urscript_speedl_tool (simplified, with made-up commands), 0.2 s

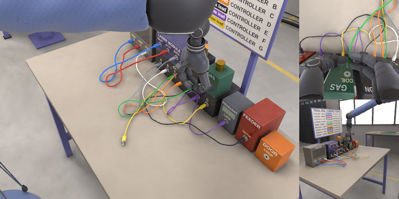R 163 728 802, 7 100 5, -58 0 81, 3, tips 0 -15 160, 15 9 161, -15 13 161. Base. Camera 874, 0 70 71, 100 0 0

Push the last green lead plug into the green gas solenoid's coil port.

speedl(in_tool([-0.017, 0.001, 0.001, 0.00, 0.00, 0.00]), a=5)
rq_move(255)
set_thumb([0.000, 0.000, 0.000])
set_index([0.000, 0.000, 0.000])
set_middle([0.000, 0.000, 0.000])
set_base([0.000, 0.000, 0.00])
